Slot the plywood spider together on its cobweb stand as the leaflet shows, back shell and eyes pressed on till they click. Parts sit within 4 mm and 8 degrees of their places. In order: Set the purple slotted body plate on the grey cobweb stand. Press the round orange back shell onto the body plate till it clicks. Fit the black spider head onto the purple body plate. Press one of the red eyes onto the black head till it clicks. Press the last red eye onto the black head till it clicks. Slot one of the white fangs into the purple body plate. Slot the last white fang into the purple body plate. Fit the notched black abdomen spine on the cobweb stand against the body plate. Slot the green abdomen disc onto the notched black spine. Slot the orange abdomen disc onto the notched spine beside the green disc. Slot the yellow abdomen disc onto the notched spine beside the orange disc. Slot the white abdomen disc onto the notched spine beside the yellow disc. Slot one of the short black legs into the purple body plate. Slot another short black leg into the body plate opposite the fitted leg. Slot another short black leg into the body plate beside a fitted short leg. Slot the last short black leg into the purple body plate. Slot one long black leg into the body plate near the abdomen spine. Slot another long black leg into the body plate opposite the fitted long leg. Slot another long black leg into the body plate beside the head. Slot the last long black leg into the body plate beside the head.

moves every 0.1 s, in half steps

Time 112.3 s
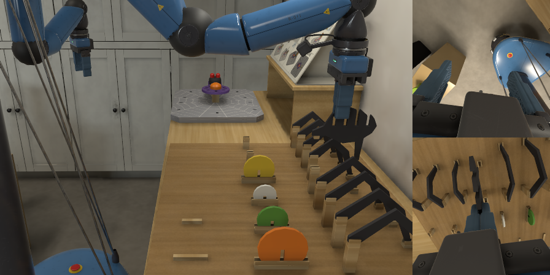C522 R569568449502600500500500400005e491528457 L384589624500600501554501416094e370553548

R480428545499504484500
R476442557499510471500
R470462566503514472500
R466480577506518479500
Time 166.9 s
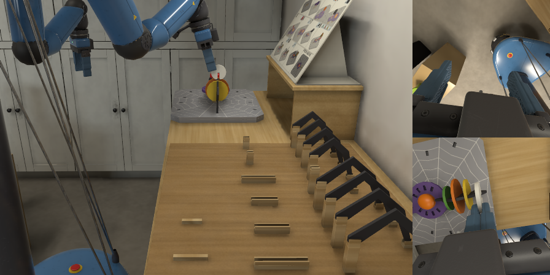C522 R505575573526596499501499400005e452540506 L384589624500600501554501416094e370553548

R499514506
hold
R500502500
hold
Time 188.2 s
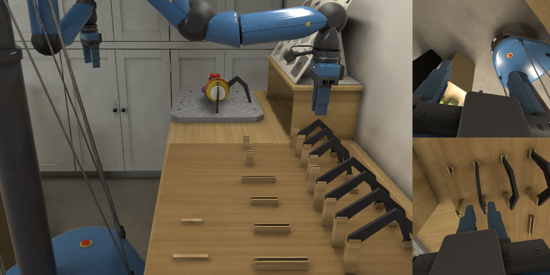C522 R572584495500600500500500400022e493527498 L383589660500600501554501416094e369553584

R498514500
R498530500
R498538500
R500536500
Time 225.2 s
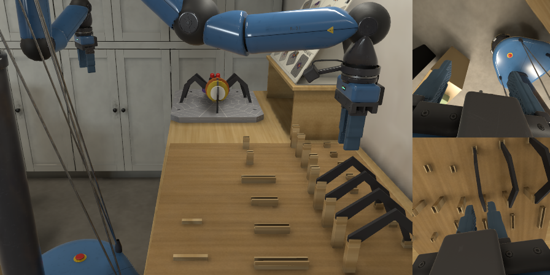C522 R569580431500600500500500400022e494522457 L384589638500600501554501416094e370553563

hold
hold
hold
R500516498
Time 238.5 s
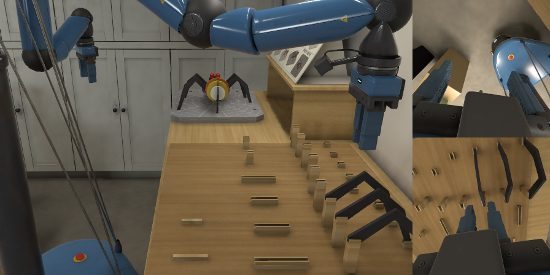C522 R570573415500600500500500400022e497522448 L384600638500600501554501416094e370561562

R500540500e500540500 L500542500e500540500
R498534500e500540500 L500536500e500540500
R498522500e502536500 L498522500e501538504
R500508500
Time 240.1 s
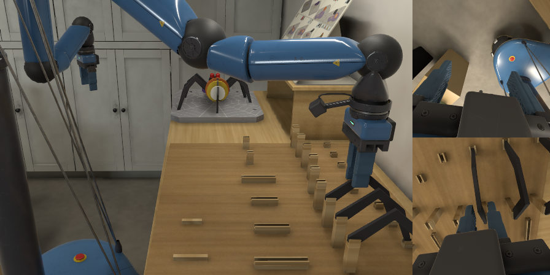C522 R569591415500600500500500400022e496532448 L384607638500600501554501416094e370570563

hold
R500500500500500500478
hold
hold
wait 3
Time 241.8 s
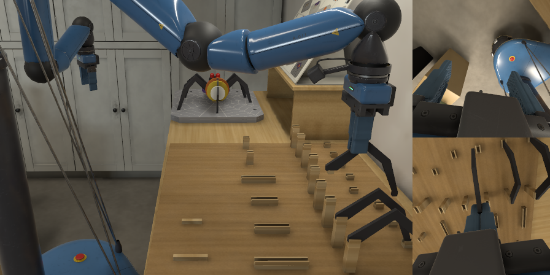C522 R568574419504600499499499400005e495536450 L384607638500600501554501416094e370570562

R472460566492504476500
R465474581491504470500
R459486594493506470500
R455494606499508473500
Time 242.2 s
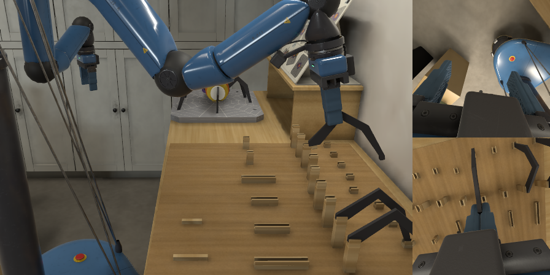C522 R561568433522597492495493400005e481552462 L384607638500600501554501416094e370570562

R454498612504508478500
R453498614509508483500
R451498613513510486500
R451498615515510486500
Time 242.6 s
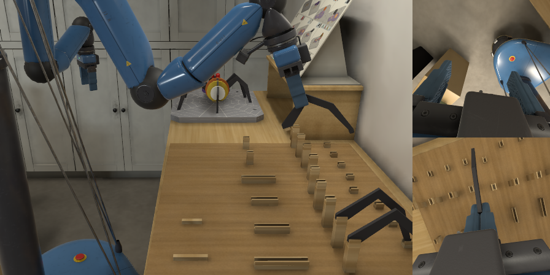C522 R550567461538592494487499401005e466563473 L384607638500600501554501416094e370570562

R453498616516508489500
R455498616518508493500
R457498618519510497500
R461498619521510498500
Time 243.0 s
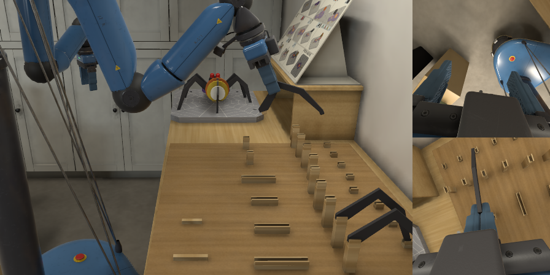C522 R539566486544590502480512403005e455567481 L384607638500600501554501416094e370570562

R464498620522508500500
R468496620524508502500
R472496621521510506500
R476498624521510508500
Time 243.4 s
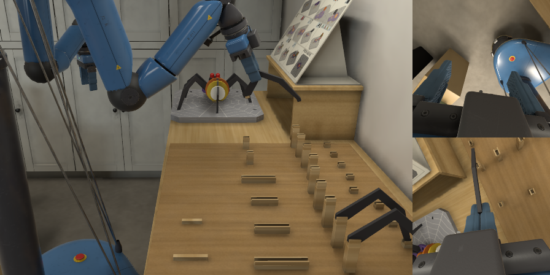C522 R532565512543589513472527408005e451567486 L384607638500600501554501416094e370570562

R482498625521508510500
R486496625518508511500
R488496624514508513500
R492496625512508514500
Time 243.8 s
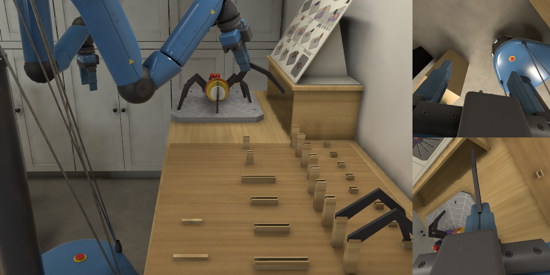C522 R529565536538590521465535413005e456565496 L384607638500600501554501416094e370570562

R494496627509508516500
R494496627507508516500
R494496625503508517500
R494496623498508520500
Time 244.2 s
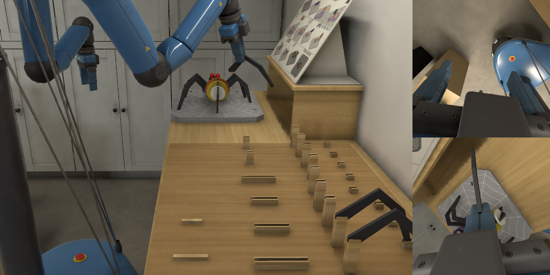C522 R528564567527594523454534418005e464557511 L384607638500600501554501416094e370570562

R495502617492508523500
R495512607483506525500
R497528587477504524500
R497542562478504522500
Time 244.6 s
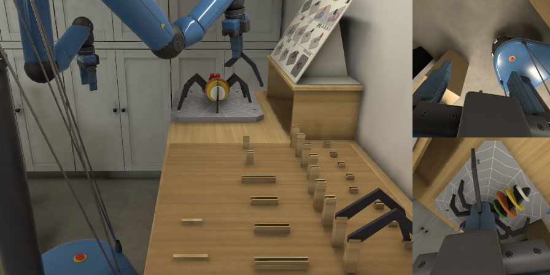C522 R527567590510599510445514417005e473542529 L384607638500600501554501416094e370570562

R496552546480504521500
R496560532488502512500
R498566520
R498554510
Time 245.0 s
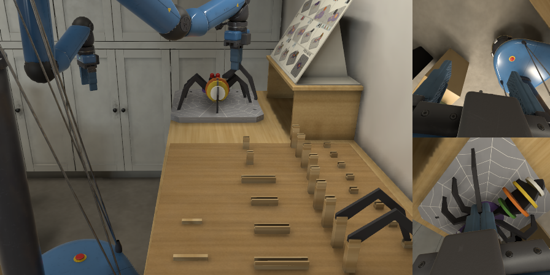C522 R526581597500600500443500418005e476532536 L384607638500600501554501416094e370570562

R499536504
R500520502
hold
hold
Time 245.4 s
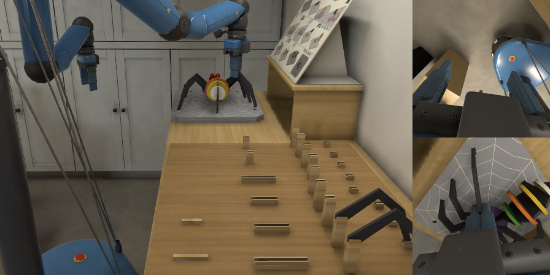C522 R526586598500600500443500418005e476533536 L384607638500600501554501416094e370570562

hold
R498500500
R498504500
R498508500
R500510500
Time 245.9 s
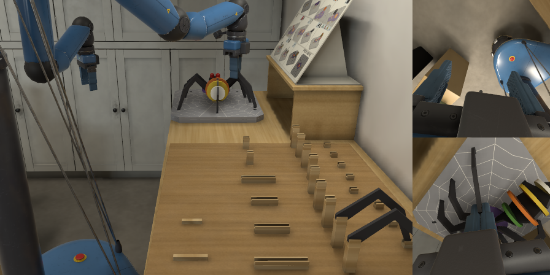C522 R526587598500600500443500418005e475533536 L384607638500600501554501416094e370570563

R500510500
R500510498
R500510498
R500510500
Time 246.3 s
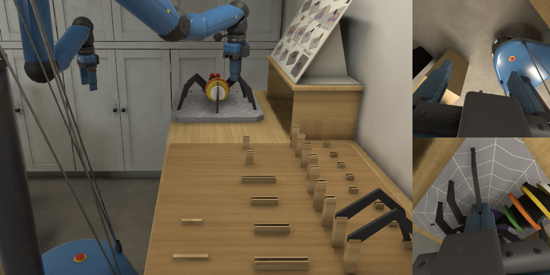C522 R526589598500600500443500418005e475533536 L384607638500600501554501416094e370570563

R500508500
hold
hold
R500500500500500500517
hold
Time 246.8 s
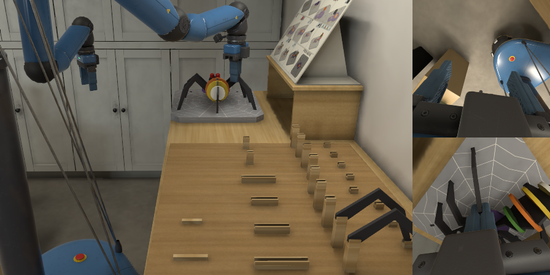C522 R526590598500600500443500418005e475533536 L384607638500600501554501416094e370570562

R500498500
hold
hold
hold
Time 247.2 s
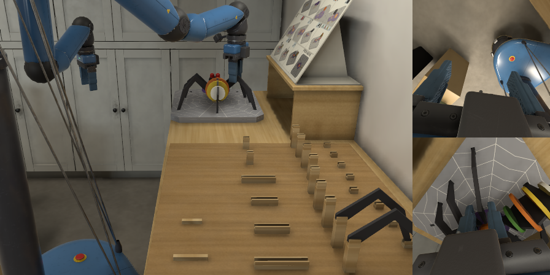C522 R526590598500600500443500418022e475533536 L384607638500600501554501416094e370570563

R500498500
R500494500
R500480500
R500462498
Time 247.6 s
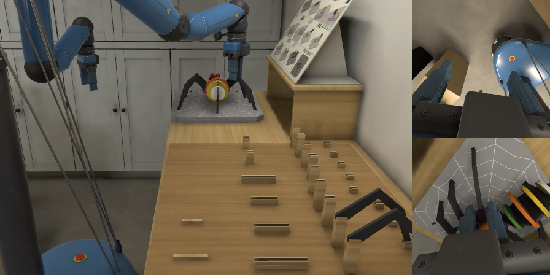C522 R526588598500600500443500418022e475533536 L384607638500600501554501416094e370570563

R501438494
R505422485
R509434461505498497500
R514460435508496491500
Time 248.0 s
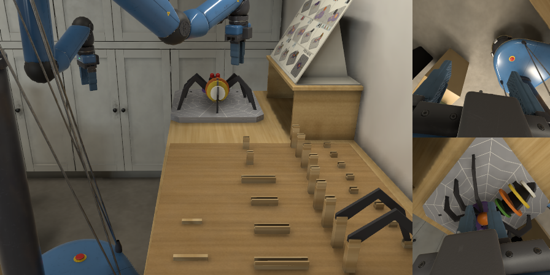C522 R528572592503600503444504417022e476535534 L384607639500600501554501416094e370570563

R518486408513496484500
R524500390516494478500
R524506378512492478500
R526506375506492479500
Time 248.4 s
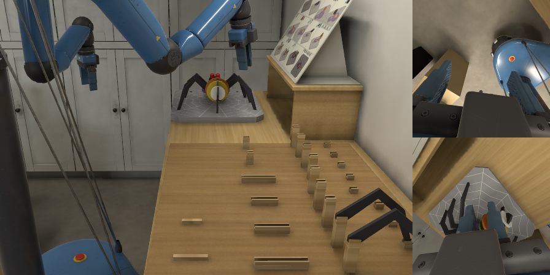C522 R533572567518597514450521416022e470552516 L384607638500600501554501416094e370570563

R526506375499492482500
R526506375495492485500
R528508375492492488500
R529508373490490490500
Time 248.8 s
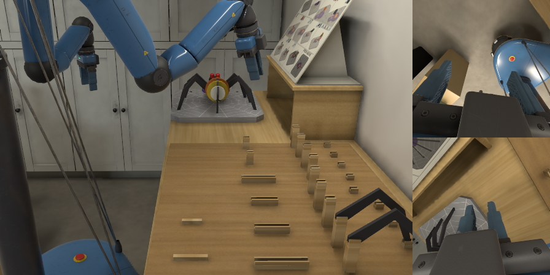C522 R539573540528595512459523412022e465560501 L384607638500600501554501416094e370570563

R527506373487490492500
R527504373485490493500
R526506375485490495500
R528506375484490497500
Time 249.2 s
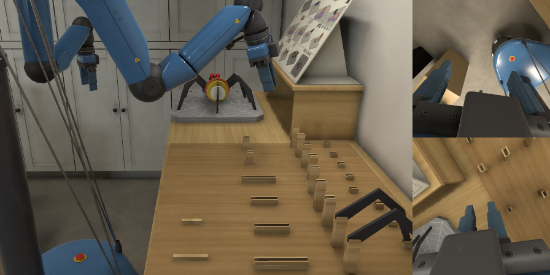C522 R544574512531595505467516407022e463563490 L384607638500600501554501416094e370570563

R528506375486488500500
R529506373486488501500
R526504375487488504500
R526504375487488504500
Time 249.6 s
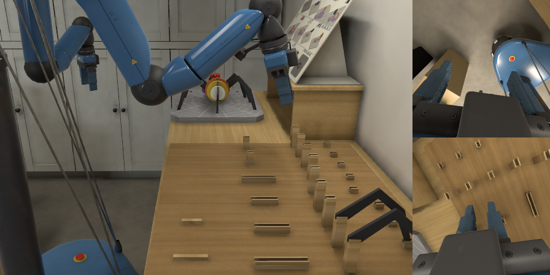C522 R551575484529596499476507403022e466563482 L384607638500600501554501416094e370570563

R528506375489488506500
R528504377492488509500
R526504375494488511500
R526504375496490511500
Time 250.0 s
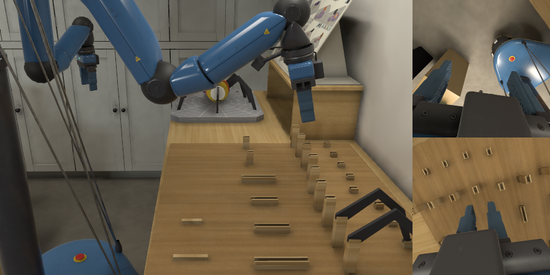C522 R557576457523597497485500401022e473559472 L384607638500600501554501416094e370570563

R528504377500490510500
R528504377501490508500
R526502377499490504500
R526502377498490498500
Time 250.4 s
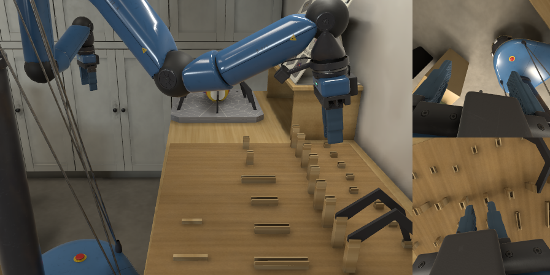C522 R562577432518598499492500400022e483550459 L384607638500600501554501416094e370570563

R526504379499492496500
R525504383499492496500
R523504396498494498500
R519508418498496498500
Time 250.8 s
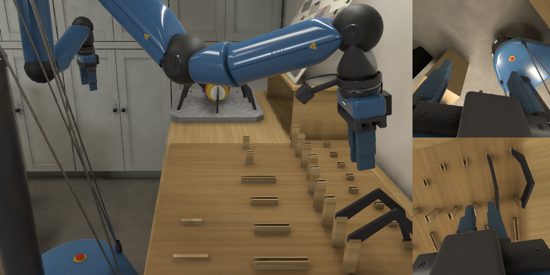C522 R567578407519598500498500400022e488540445 L384607638500600501554501416094e370570563

R513514448
R509516471
R504510489
hold
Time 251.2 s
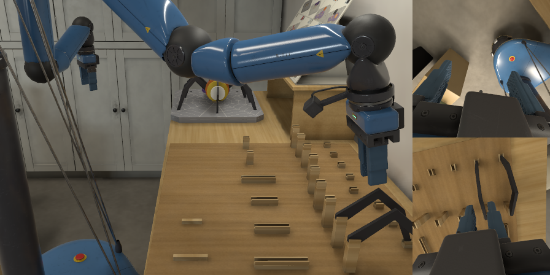C522 R569581399520598500499500400022e490535441 L384607638500600501554501416094e370570563

hold
R500518500
R500534500500498498500
R500542500
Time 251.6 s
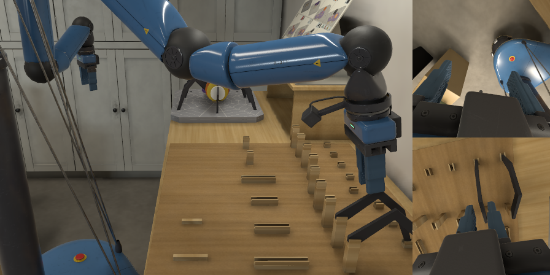C522 R569586399521598500500500400022e489536441 L384607638500600501554501416094e370570563

R500540500
R500532502
R500520502
R500510500
